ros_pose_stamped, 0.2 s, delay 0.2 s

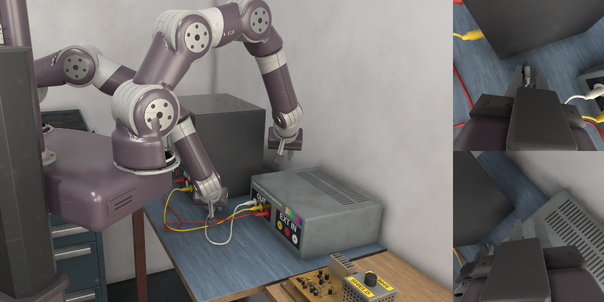R 570 -297 188, 64 23 -74, 35 -94 1, 27. L 455 -119 19, 68 29 -67, 39 -92 0, 27. Base. Camera -514 -676 585, 83 44 -33, 48 -88 3
right_pose: {position: {x: 0.5702, y: -0.2970, z: 0.1878}, orientation: {x: -0.916, y: -0.168, z: -0.359, w: 0.058}}
right_gripper: {position: 0.0269}
left_pose: {position: {x: 0.4555, y: -0.1194, z: 0.0191}, orientation: {x: -0.897, y: -0.180, z: -0.395, w: 0.082}}
left_gripper: {position: 0.0269}
base: {forward: 0.0000, left: 0.0000, turn_left: 0.000}

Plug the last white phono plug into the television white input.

right_pose: {position: {x: 0.5702, y: -0.2969, z: 0.1878}, orientation: {x: -0.916, y: -0.168, z: -0.359, w: 0.058}}
left_pose: {position: {x: 0.4554, y: -0.1192, z: 0.0192}, orientation: {x: -0.897, y: -0.180, z: -0.395, w: 0.082}}
left_gripper: {position: 0.0000}
